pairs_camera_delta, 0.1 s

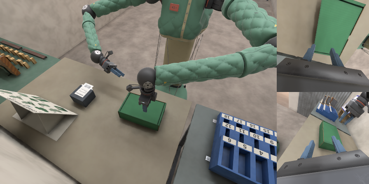R -117 -115 899, 79 60 -10, -25 16 -96, 58. L 46 73 719, 4 63 78, 37 -73 57, 50. Base. Camera 781, -3 -63 -77

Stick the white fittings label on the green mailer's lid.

R: position x=-20 y=-6 z=+7 rotation rx=-5.4 ry=+5.0 rz=+4.6 | L: position x=+0 y=-1 z=+0 rotation rx=+0.0 ry=+0.1 rz=+0.0 | base forward=+0 left=+0 turn_left=+0.0
